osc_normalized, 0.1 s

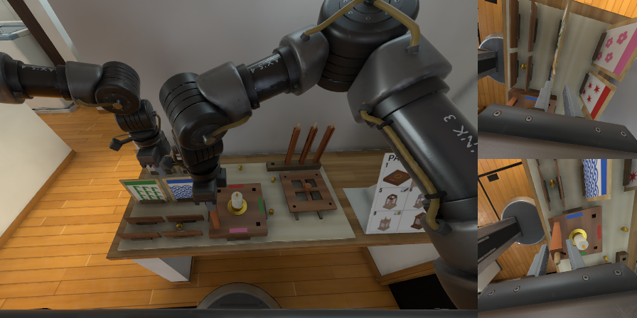R 367 68 232, 0 0 -100, 100 5 0, 34. L 499 244 198, 0 0 -100, 100 4 0, 24. Base. Head 0 48. Camera 129 -8 657, 67 0 -74, 0 -100 -1

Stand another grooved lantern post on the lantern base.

[-0.001, -0.001, 0.087, 0.000, 0.000, 0.000, 0.37, 0.000, 0.000, 0.000, 0.000, 0.000, 0.000, 0.57, 0.000, 0.000, 0.000, 0.000, 0.000]
